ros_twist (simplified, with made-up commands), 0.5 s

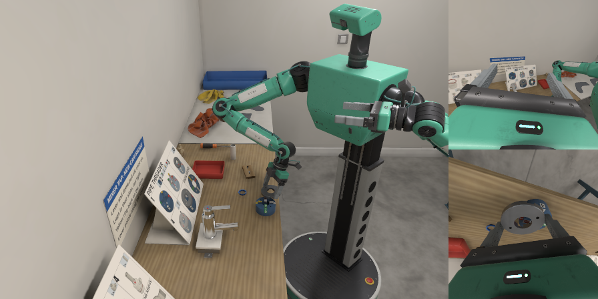R 364 -144 931, 32 -9 -94, 26 97 0, 92. L 482 242 1491, 42 -91 -7, -91 -41 -7, 110. Base. Camera 1274 736 1899, -51 -69 -51, -79 61 -4

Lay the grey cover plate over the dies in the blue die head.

right_twist: {linear: {x: 0.086, y: 0.031, z: -0.023}, angular: {x: -0.02, y: 0.00, z: 0.00}}
right_gripper: {position: 0.082}
left_twist: {linear: {x: 0.000, y: 0.001, z: 0.000}, angular: {x: 0.00, y: 0.00, z: 0.00}}
left_gripper: {position: 0.110}
cmd_vel: {linear: {x: 0.000, y: 0.000}, angular: {z: 0.000}}
